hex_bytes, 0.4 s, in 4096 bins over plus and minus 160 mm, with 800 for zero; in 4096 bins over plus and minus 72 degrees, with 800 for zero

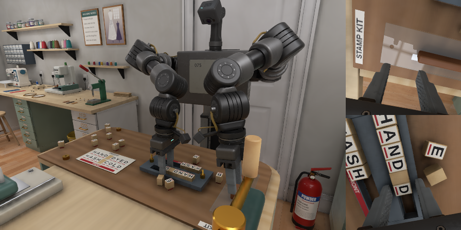R -29 389 633, -1 100 0, -52 0 -85, 36. L 157 347 478, 11 99 -10, 52 2 85, 40. Base. Camera 433, -1 30 95, 100 2 0

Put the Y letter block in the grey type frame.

79A7F774480180080EAB5800800800800800800A1F800800800
